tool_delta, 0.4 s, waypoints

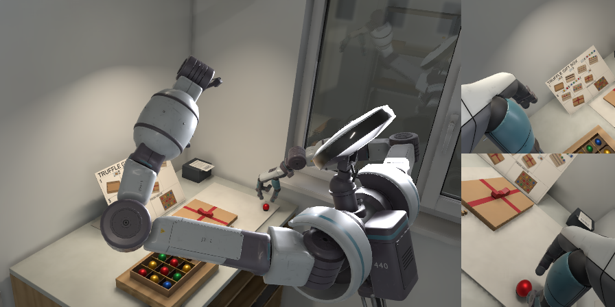R 249 1036 1783, 3 100 1, -93 3 37, 16, tips 21 32 153, 23 84 155, 8 54 92. L -149 536 1264, 0 100 0, 77 0 -63, 119, tips 21 14 152, 30 -130 154, 6 -130 154. Base. Camera 1971, 3 42 91, 100 -7 0

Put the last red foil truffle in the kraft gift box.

R508500533500500500505t500496500i499503500m500500500 L500500500 B500500500
